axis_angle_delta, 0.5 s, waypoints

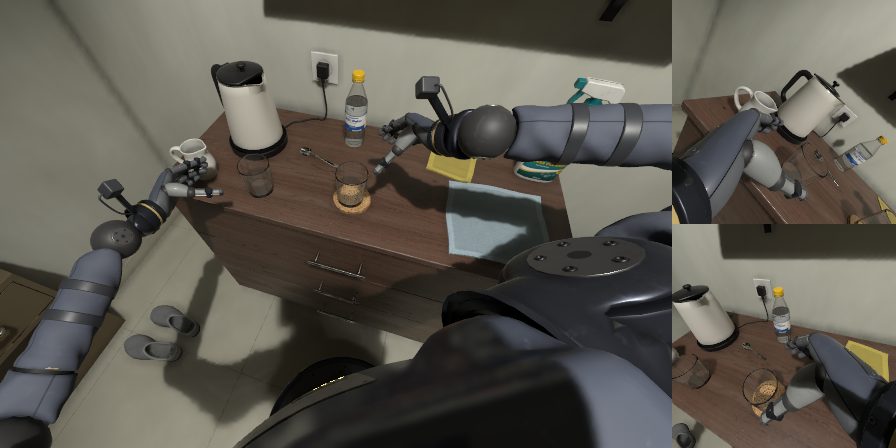R 461 -324 181, 40 50 -76, 78 -63 0, 96, tips 15 -13 123, 21 106 124, 4 106 125, -13 107 122, -27 101 104. L 642 26 106, 9 -97 -24, -100 -10 0, 96, tips 15 12 123, 21 -106 124, 3 -107 125, -13 -107 122, -28 -105 102. Camera 113 -32 556, 50 -26 -83, -46 -89 0

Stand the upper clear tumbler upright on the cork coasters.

right position: 0.0 -0.1 0.1; rotation: 0.76 0.15 0.64 0.1; thumb: 0.0 0.0 0.0; index: 0.0 0.1 0.0; middle: 0.0 0.0 0.0; ring: 0.0 0.0 0.0; little: -0.1 0.2 -0.1
left position: 0.0 0.1 0.1; rotation: -0.60 0.13 -0.79 0.1; thumb: 0.0 0.0 0.0; index: 0.0 0.1 0.0; middle: 0.0 0.0 0.0; ring: 0.0 0.0 0.0; little: -0.1 0.0 0.0
